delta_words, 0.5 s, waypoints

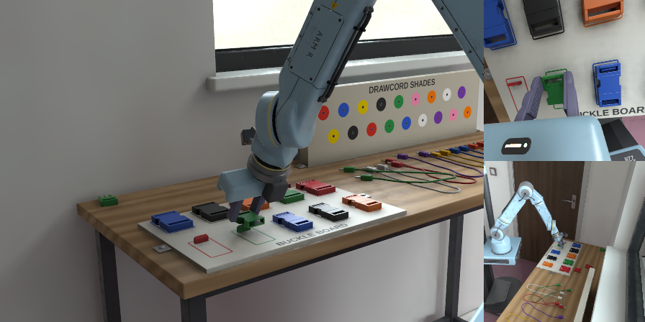R 8 316 939, -28 86 42, 83 0 55, 33. Base. Camera 1160, -1 24 97, 100 3 0

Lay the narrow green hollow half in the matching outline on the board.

R left 1 down 14 tipnear 1 close 10 B500500500
